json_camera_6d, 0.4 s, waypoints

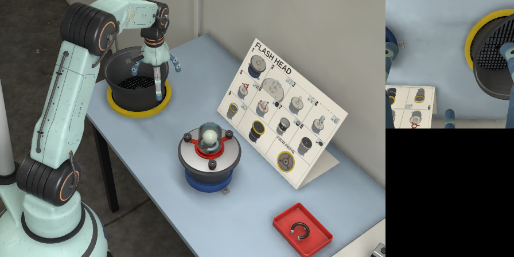R -114 -159 1722, 0 67 74, -11 -74 67, 142, tips 0 -82 146, 70 41 147, -70 41 147. Base. Camera 1408, 0 -66 -75
{"arm": {"position": [-0.114, -0.159, 1.722], "rotation": [-0.994, 0.086, -0.074, -0.113, -0.735, 0.668], "gripper": 0.142, "thumb": [0.000, -0.082, 0.146], "index": [0.070, 0.041, 0.147], "middle": [-0.070, 0.041, 0.147]}, "base": [0.000, 0.000, 0.000]}

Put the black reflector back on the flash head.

{"arm": {"position": [-0.189, -0.231, 1.844], "rotation": [-0.996, 0.069, -0.055, -0.088, -0.743, 0.664], "gripper": 0.142, "thumb": [0.000, -0.082, 0.147], "index": [0.070, 0.041, 0.147], "middle": [-0.070, 0.041, 0.147]}, "base": [0.000, 0.000, 0.000]}
